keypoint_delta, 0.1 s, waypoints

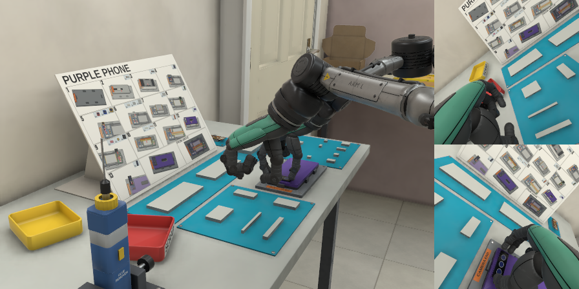R 146 375 937, -1 100 0, -85 -1 53, 44, tips 15 17 125, 24 76 125, 6 77 125, -10 40 66, -21 39 59. L 62 303 704, 0 100 0, 91 0 -41, 17, tips 17 -24 107, 17 -69 108, 7 -43 74, -10 -41 66, -21 -39 60. Base. Camera 1263, 0 31 95, 100 -1 0

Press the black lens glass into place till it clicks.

R499500499506500500498501503t500500500i500500500m500500500r500500500l500500500 L500500499496500503504500500t500500500i500500500m500500500r500500499l501500500 B500500500
